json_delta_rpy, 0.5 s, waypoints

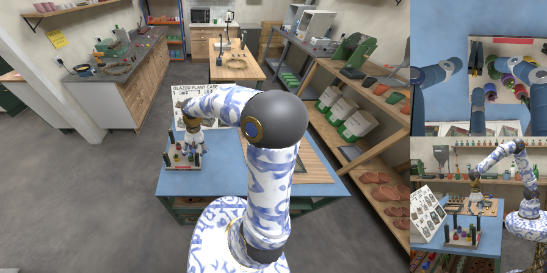R 407 198 1049, -6 -1 -100, 47 88 -4, 45, tips 0 -31 146, 27 15 147, -27 15 147. Base. Head 0 49. Camera 18 151 1605, 66 0 -75, 0 -100 0

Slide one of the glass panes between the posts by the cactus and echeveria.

{"arm": {"position": {"x": 1.6, "y": -28.1, "z": 26.3}, "grip": 0.21, "thumb": {"thumb_x": 0.0, "thumb_y": 6.9, "thumb_z": -0.4}, "index": {"index_x": -7.5, "index_y": -4.1, "index_z": -0.8}, "middle": {"middle_x": 7.5, "middle_y": -3.8, "middle_z": -0.8}}, "base": {"forward": -0.1, "left": -0.1, "turn_left": 0.0}, "head": {"pan": -0.1, "tilt": 0.0}}
